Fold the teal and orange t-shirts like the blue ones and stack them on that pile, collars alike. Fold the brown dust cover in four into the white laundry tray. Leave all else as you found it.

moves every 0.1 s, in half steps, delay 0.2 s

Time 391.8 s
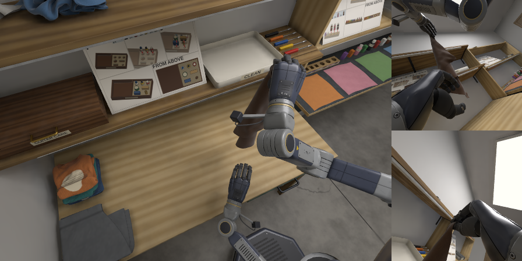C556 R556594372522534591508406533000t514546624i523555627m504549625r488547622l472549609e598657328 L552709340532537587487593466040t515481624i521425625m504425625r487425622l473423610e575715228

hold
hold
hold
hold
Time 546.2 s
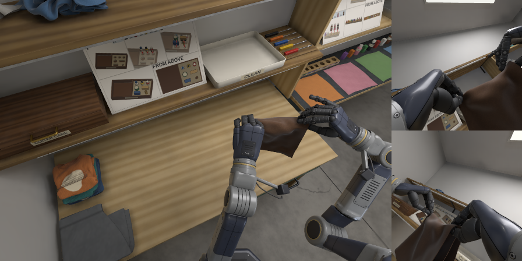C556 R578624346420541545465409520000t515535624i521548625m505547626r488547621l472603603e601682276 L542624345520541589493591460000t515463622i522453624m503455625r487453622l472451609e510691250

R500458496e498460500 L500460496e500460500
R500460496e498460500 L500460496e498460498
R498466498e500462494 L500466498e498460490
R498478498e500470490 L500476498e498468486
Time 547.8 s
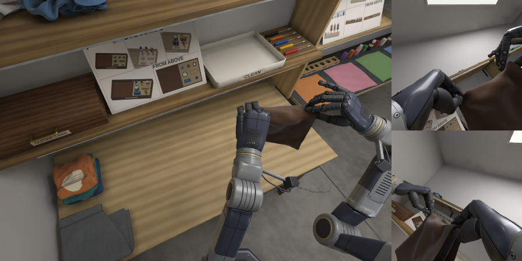C556 R578610346420541545465409520000t515535624i521548625m505547626r488547621l472603603e601667275 L542610345520540589493591460000t515463622i522453624m503455625r487453622l472451609e509676248

B502498502
B507493506
B514486511
B521480516
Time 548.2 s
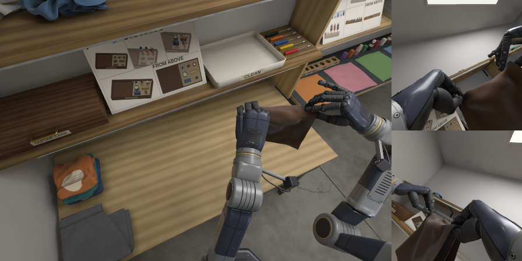C556 R578610346420541545465409520000t515535624i521548625m505547626r488547621l472603603e601667276 L542610346520540589493591460000t515463622i522453624m503455625r487453622l472451609e510676248

B528474521
L508500506500500500500 B534469525
B538465529
L502500500 B542461532
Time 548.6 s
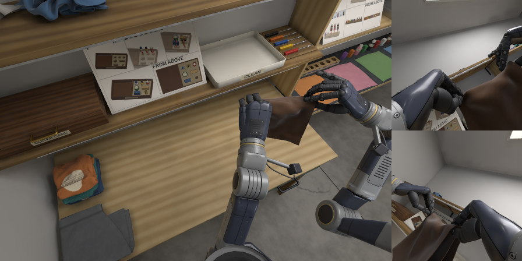C556 R580609355418541541463409518000t515535624i521548625m505547626r488547621l472603603e607667286 L544610353515540590495592460000t515463622i522453625m503455625r487453622l472451609e516676254

B546458535
B548456537
B550455538
B550454538
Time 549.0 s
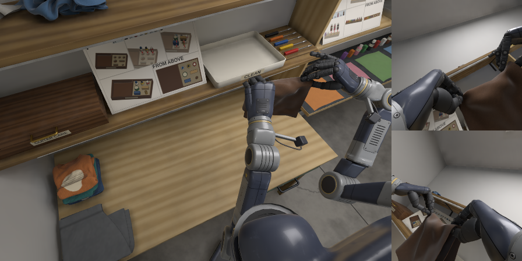C556 R583610379414541531462409514000t515535624i521548625m505547626r488547621l472603603e617667309 L548610372505540591500592460000t516463622i522453625m503455625r487453622l472451609e530676269

B550454538
B549456537
B547458535
B543461532
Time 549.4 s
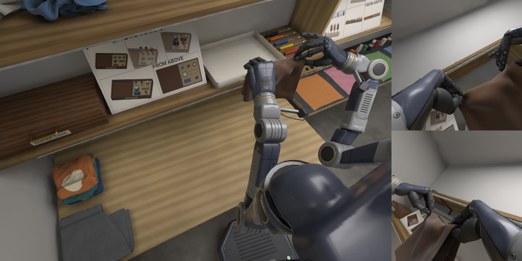C556 R585610401411541522461409510000t515535624i521548625m505547626r488547621l472603603e625667338 L550610391496540591504591460000t516463622i522453625m503455625r487453622l472451609e544676287

B538464529
B533469526
R497496490502500501500 B528474522
B522479517
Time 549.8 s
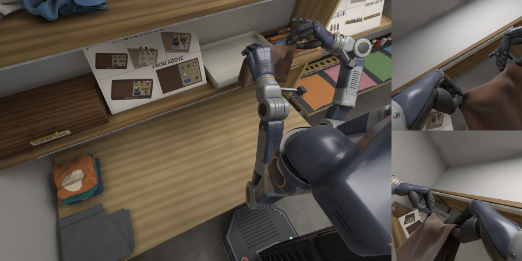C556 R583610423410541513460409507000t515535624i521548625m505547626r488547621l472603603e630667363 L550610409487540590508591460000t516463622i522453625m503455625r487453622l472451609e554676305

B516485512
L497498492 B509491507
hold
hold
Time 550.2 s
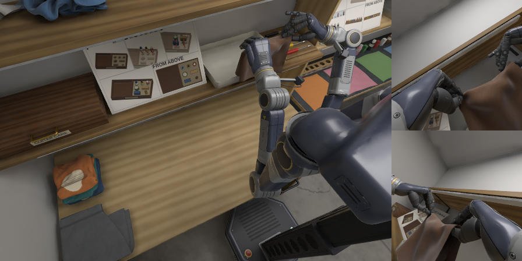C556 R581610434409540508460408504000t515535624i521548625m505547626r488547621l472603603e631667377 L549610419481540590510591461000t516463622i522453625m503455625r487453622l472451609e558676314

hold
hold
hold
R502502505
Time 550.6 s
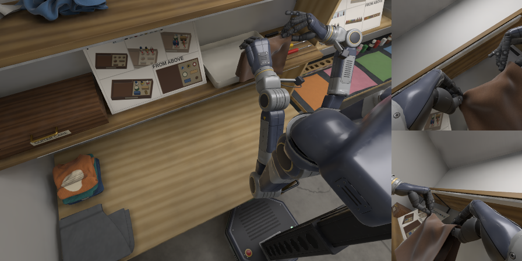C556 R581609433409540508460409503000t515535624i521548625m505547626r488547621l472603603e631667378 L548609417481540590510592461000t516463622i522453625m503455625r487453622l472451609e559676315

hold
hold
hold
hold
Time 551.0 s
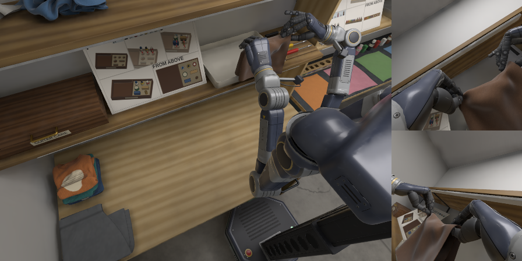C556 R581610434409540508460409504000t515535624i521548625m505547626r488547621l472603603e631667378 L548610419481540590510591461000t516463622i522453625m503455625r487453622l472451609e559676315

hold
hold
hold
hold
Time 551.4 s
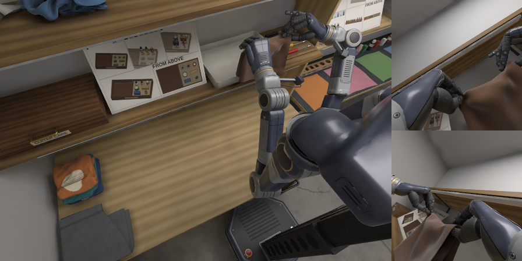C556 R581610434409540508460409504000t515535624i521548625m505547626r488547621l472603603e631667378 L548610418481540590510592461000t516463622i522453625m503455625r487453622l472451609e559676315

hold
hold
hold
hold
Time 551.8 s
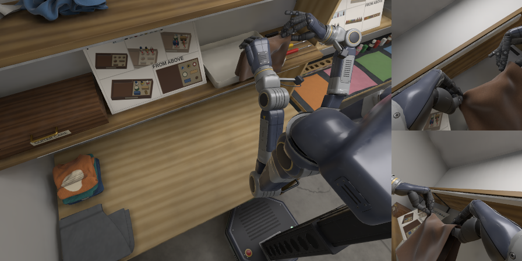C556 R581610434409540508460409504000t515535624i521548625m505547626r488547621l472603603e631667378 L548610418481540590510592461000t516463622i522453625m503455625r487453622l472451609e559676315

hold
hold
hold
hold
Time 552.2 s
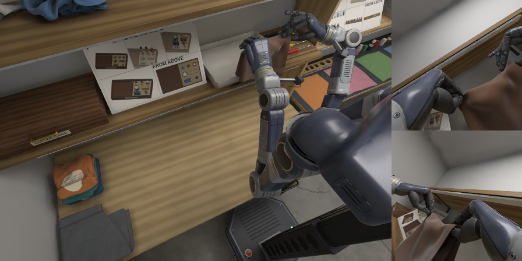C556 R581610434409540508460409504000t515535624i521548625m505547626r488547621l472603603e631667378 L548610418481540590510592461000t516463622i522453625m503455625r487453622l472451609e559676315

hold
hold
hold
hold
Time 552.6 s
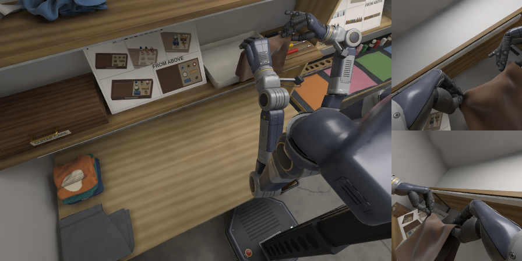C556 R581610434409540508460409504000t515535624i521548625m505547626r488547621l472603603e631667378 L548610418481540590510592461000t516463622i522453625m503455625r487453622l472451609e559676315

hold
hold
hold
hold
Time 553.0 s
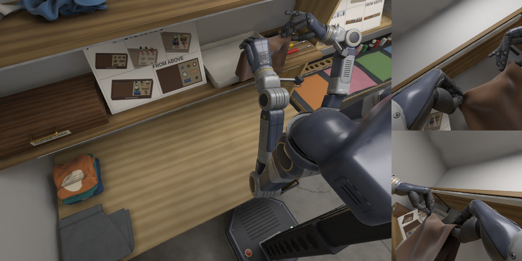C556 R581610434409540508460409504000t515535624i521548625m505547626r488547621l472603603e631667378 L548610418481540590510592461000t516463622i522453625m503455625r487453622l472451609e559676315

hold
hold
hold
hold
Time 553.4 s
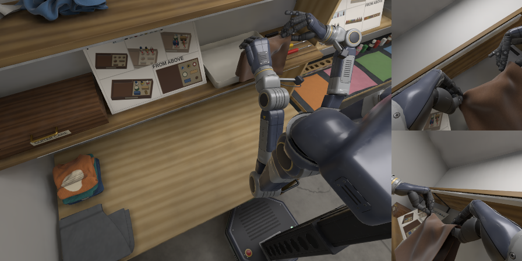C556 R581610434409540508460409504000t515535624i521548625m505547626r488547621l472603603e631667378 L548610418481540590510592461000t516463622i522453625m503455625r487453622l472451609e559676315

hold
hold
R498506499498500499500 L499506497498498499500
R497514501497502497500 L498514499496498498500
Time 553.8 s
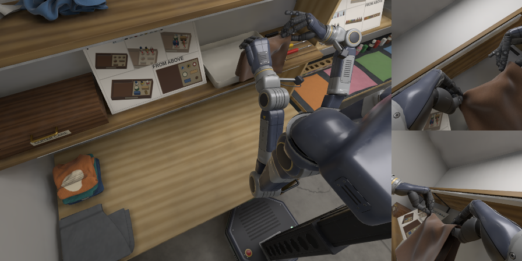C556 R581610434409540508460409504000t515535624i521548625m505547626r488547621l472603603e631667378 L548610418481540590510592461000t516463622i522453625m503455625r487453622l472451609e559676315

R495522502495502496500 L497520503495496498500
R494526504495502496500 L496524505492494499500
R491524509492502494500 L494524508490494498500
R489516515490502493500 L490520513491496496500
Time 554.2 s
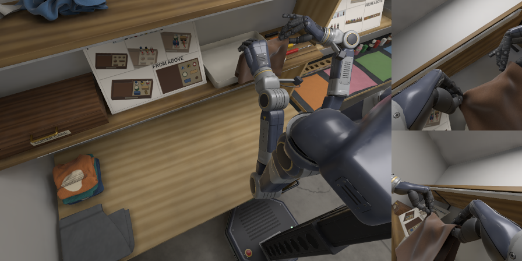C556 R580613435410542508458409506000t515535624i521548625m505547626r488547621l472603603e632668377 L548613419480543588512590459000t516463622i522453625m503455625r487453622l472451609e559676314

R486510520490502493500 L486512520491498496500
R485508524488502492500 L481508527490500498500
R484504526488502492500 L481508533492500499500
R483504527489500495500 L481506533492500499500
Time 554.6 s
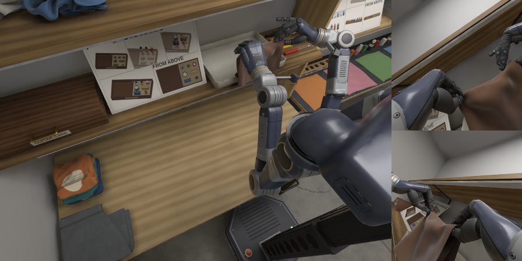C556 R577618439412548506453413514000t515535624i521548625m505547626r488547621l472603603e632667378 L545618423479550584516586452000t516463622i522452625m503455625r487453622l472451609e559676317

R483504527489500495500 L481506531490500498500
R485506528488502492500 L481506531491500496500
R485508528488502492500 L482510529493500497500
R486510526490502493500 L485512528492500499500
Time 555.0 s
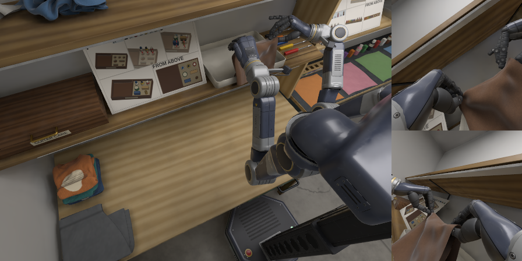C556 R573619445415552501449417522000t515535624i521548625m505547626r488547621l472603603e629664383 L540620431480557580517582446000t516463622i522452625m503455625r487453622l472451609e556674326

R486514526490502493500 L486514526490500498500
R485516528488500492500 L487516525491500496500
R485518528488500492500 L486518526491498496500
R486520526490502493500 L486520526490498498500
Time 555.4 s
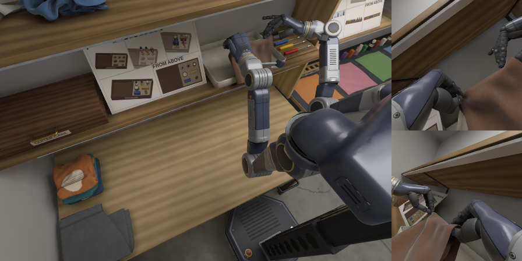C556 R570622452418557497445422530000t515535624i521548625m505547626r488547621l472603603e628661387 L537623437481563576519578440000t516463622i522452625m503455625r487453622l472451609e554672332

R486522526490502493500 L487520525490500498500
R485522528490500493500 L487520525490500498500
R487520529490500493500 L488520525491500496500
R487520529490502493500 L488518527493500497500
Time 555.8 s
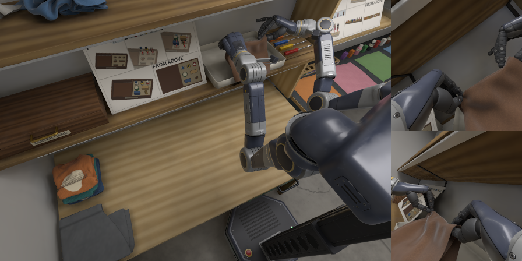C556 R566628459421561492440428536000t515535624i521548625m505547626r488547621l472603603e627658391 L533628444483569571521573435000t516462622i522452625m503455625r487453622l472451609e552670337

R488520527490502493500 L488518527492500499500
R488520525492500494500 L488518525490500498500
R488522527494500495500 L488520525490500498500
R488520527494500495500 L488520525491500496500
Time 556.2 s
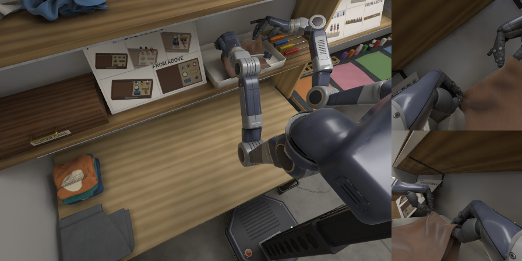C556 R563632465425564487437435542000t515535624i521548625m505547626r488547621l472603603e626654395 L531633450484574566523567430000t516462622i522452625m503455625r487453622l472451609e551667341

R488520525494502493500 L487518525491500496500
R488520525494502493500 L487520525490500498500
R489520524494500495500 L489518524492500499500
R490516522495500496500 L491516520493500497500
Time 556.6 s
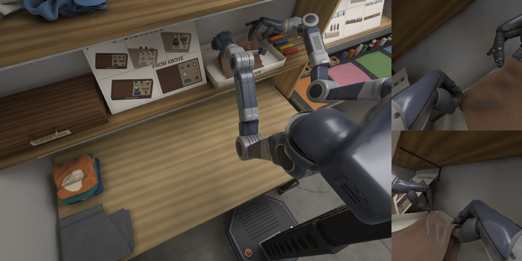C556 R561637471427567484435439545000t515535624i521548625m505547626r488547621l472603603e626650400 L528637455486578561524562425000t516462622i522452625m503454625r487453622l472451609e549665346

R493512516497502497500 L493512515495500498500
R496510509 L496506509496500500500
R499504502498500499500 L498504504
L499500497
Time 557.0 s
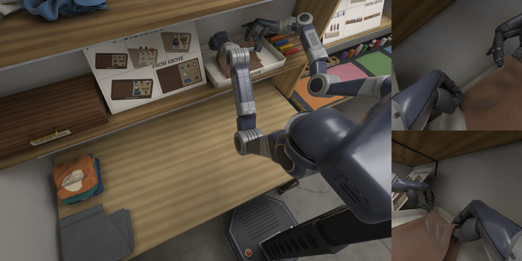C556 R558642477429568482433443547000t515535624i521548625m505547626r488547621l472603603e626646404 L526642461488582555525557421000t516462622i522452625m503454625r487453622l472451609e547662350

hold
hold
hold
R502494495499500502500 L502496495
R505490489497500503500 L504492491
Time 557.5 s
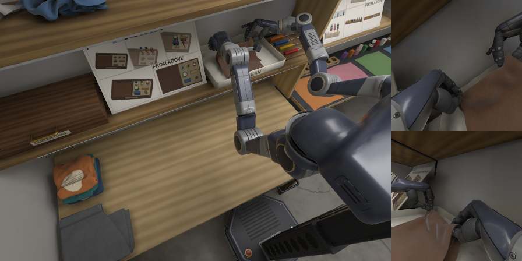C556 R558642477430568481432444548000t515535624i521548625m505547626r488547621l472603603e626645404 L525642461488583555525556421000t516462622i522452625m503454625r487453622l472451609e547661350

R507488484493500506500 L506488487503500499500
R509484480490498507500 L507484484
R512480479490498508500 L509482480502500501500
R513480477489498510500 L510480478502498501500
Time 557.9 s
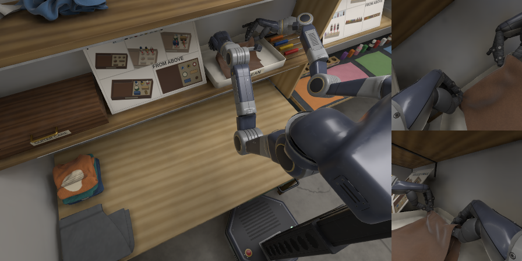C556 R559640475428566479434444549000t515535624i521548625m505547626r488547621l472603603e626646403 L526641460488582555525557421000t516462622i522452625m503454625r487453622l472451609e547662350

R511482476487498509500 L512482479502498501500
R511480476487498509500 L509482480504500502500
R511480476489496510500 L509480480
R510482478489496510500 L510480478503500499500
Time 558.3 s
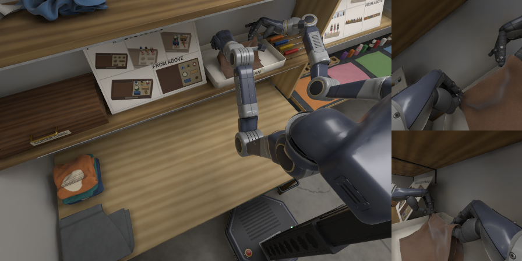C556 R561636471424559473437444553000t515535624i521548625m505547626r488547621l472603603e625648401 L528637456487581557525558423000t516462622i522452625m503454625r487453622l472451609e548663349

R509482480488498508500 L510482478503500499500
R510484478486500507500 L510482478502500501500
R510482478486502507500 L509480480504500502500
R509482480486502507500e490504489 L510482478504500502500
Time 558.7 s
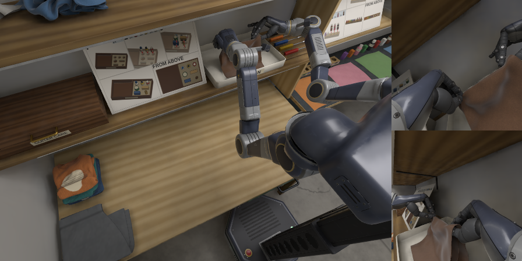C556 R563633467421552467439444557000t515535624i521548625m505547626r488547621l472603603e625650399 L530633452487580558525560424000t516462622i522452625m503454625r487453622l472451609e549664347

R509484480486500507500 L510482478504500502500
R509486480487500505500 L508482477505500502500
R508484482487502505500 L510482478
R508484482486502507500 L510482478504500502500
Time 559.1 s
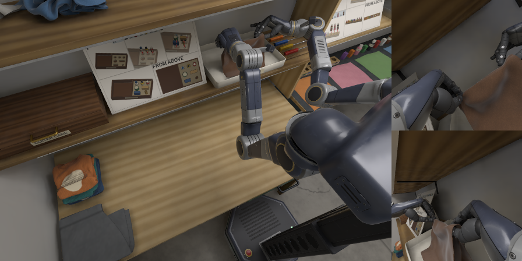C556 R565628462418543462443448564000t515535624i521548625m505547626r488547621l472603603e624652396 L532629448486578561524562426000t516462622i522452625m503454625r487453622l472451609e549664346

R508484482486500507500 L510480478504500500500
R509486480484500506500 L510482478504500500500
R509486480485502504500 L510482478505500502500
R509486480487502505500 L510484478505500502500
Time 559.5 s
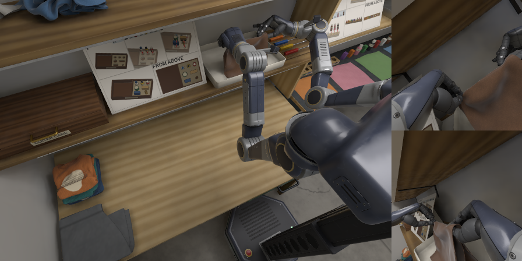C556 R566625459416536459446453569000t515535624i521548625m505547626r488547621l472603603e623654393 L533626444485576563524564427000t516462622i522452625m503454625r487453622l472451609e550665345

R510484478487502505500 L508484477504500502500
R510484478486502502500 L508484477504500500500
R510484478484502501500 L511484476506500501500
R510486478484502501500 L511484476507500503500
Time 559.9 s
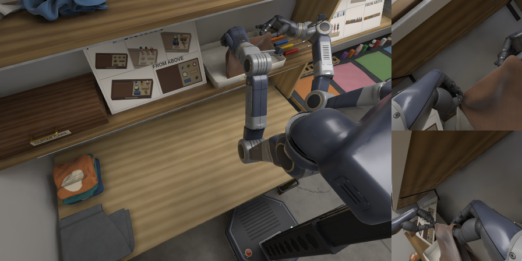C556 R568622455414527456448459575000t515535624i521548625m505547626r488547621l472603603e623656390 L536622439484574566523568430000t516462622i522452625m503454625r487453622l472451609e551666344

R508486477486502502500 L511484476507500503500
R508486477486502502500 L511484476505500502500
R510486478487502500500 L510486478506500501500
R508488482488502501500 L508488482
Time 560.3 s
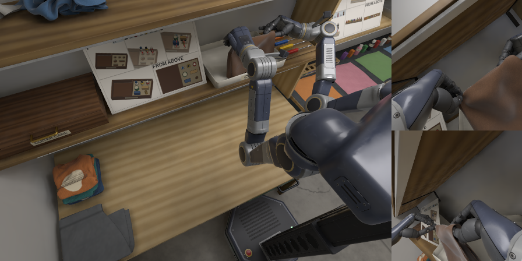C556 R570619450413521455450468581000t515535624i521548625m505547626r488547621l472603603e623658387 L538618435483570570522571433000t516462622i522452625m503454625r487453622l472451609e552668341

R507490485491500500500 L507490485504500502500
R505494489493500501500 L505492489
R503496493 L503496493
hold
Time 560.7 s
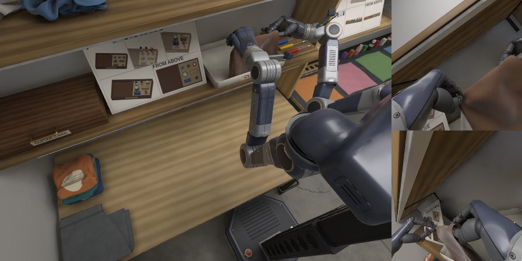C556 R572616447413517454451475584000t515535624i521548625m505547626r488547621l472603603e623660385 L539616431483567572521574436000t516462622i522452625m503454625r487453622l472451609e552668340

hold
hold
hold
hold
